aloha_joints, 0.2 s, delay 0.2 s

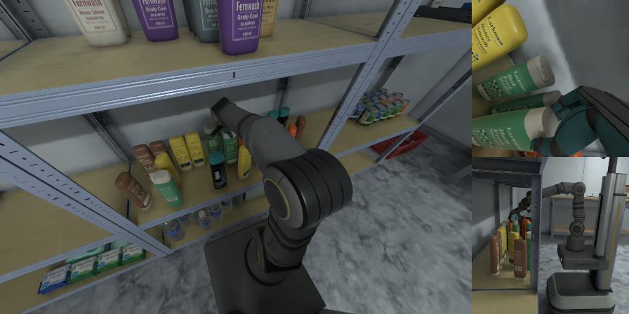R joints 15 -3 17 111 -27 35 11, 499 -34 211, 3 -35 -94, 100 4 2, 30, tips 13 16 104, 17 59 105, 3 59 105. Torso joints 173. Base. Camera 12 129 640, 61 -24 -75, -37 -93 0
[0.264, -0.051, 0.300, 1.937, -0.479, 0.611, 0.189, 0.37, 0.013, 0.016, 0.104, 0.017, 0.059, 0.105, 0.003, 0.059, 0.105, 0.173, 0.000, 0.000, 0.000]

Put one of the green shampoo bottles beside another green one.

[0.277, -0.028, 0.280, 1.955, -0.481, 0.557, 0.164, 0.19, 0.013, 0.047, 0.093, 0.017, 0.037, 0.098, 0.003, 0.047, 0.101, 0.173, 0.000, 0.000, 0.000]
